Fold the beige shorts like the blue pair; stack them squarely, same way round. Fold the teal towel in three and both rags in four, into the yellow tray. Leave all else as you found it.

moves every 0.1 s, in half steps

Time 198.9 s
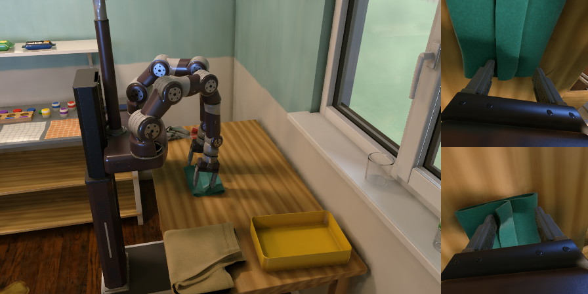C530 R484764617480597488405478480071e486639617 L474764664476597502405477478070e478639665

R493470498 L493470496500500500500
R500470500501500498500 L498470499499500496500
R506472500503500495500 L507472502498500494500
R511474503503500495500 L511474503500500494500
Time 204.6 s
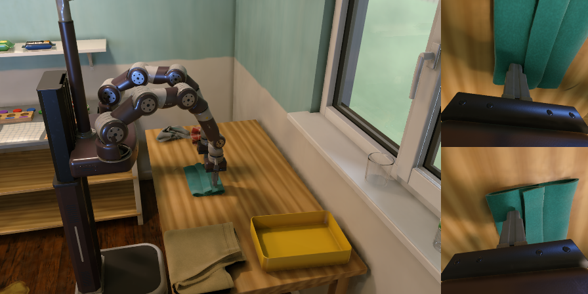C530 R497766623497600499402496479000e465649607 L487767664496600499402496478000e453648665

hold
L498500499
hold
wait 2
R498500501 L500500500
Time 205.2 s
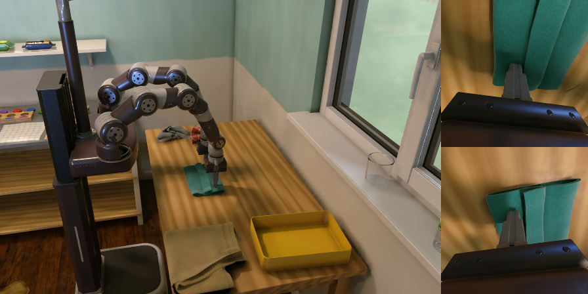C530 R497767623497600499402497479000e465650607 L487767664497600499402497478000e453649665

R498502499
R498502499 L498502501
hold
R498502501 L498502499
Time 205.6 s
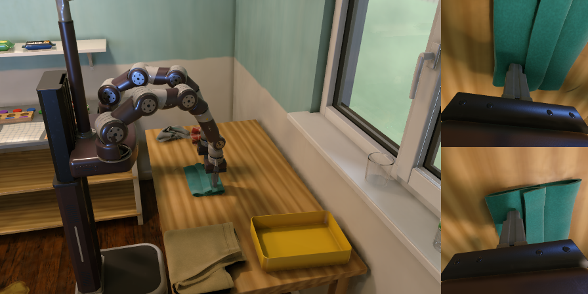C530 R497768623497600499402496479000e465650607 L487768664497600499402496478000e454650665

hold
R498502501 L498502499
R498502499502500499514 L498502501500500500514
R495502497500500500509 L494502500500500500509
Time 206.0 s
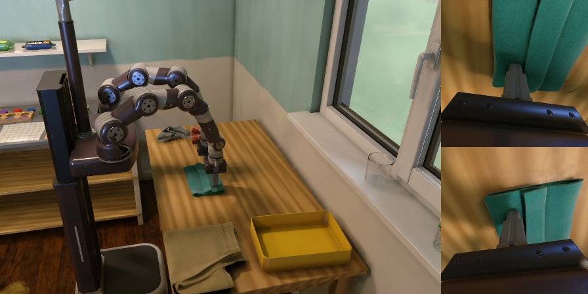C530 R497769623497600499402497479003e466651607 L487768664496600499402496478009e454650665

R491500498500500500514 L491500498500500500508
R489502499 L489500497
R489502497500500500510 L489502497500500500508
R489502497 L489502497
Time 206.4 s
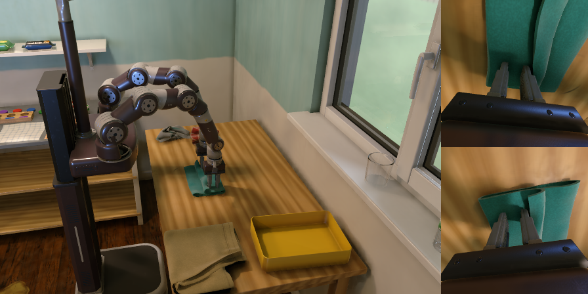C530 R496769623497600499402497479025e465651607 L485769664496600499402496478025e453650665

R489502497500500500508 L489502497500500500509
R486502496 L487502498
R489502497500500500509 L487500498500500500508
R489502497 L489500497
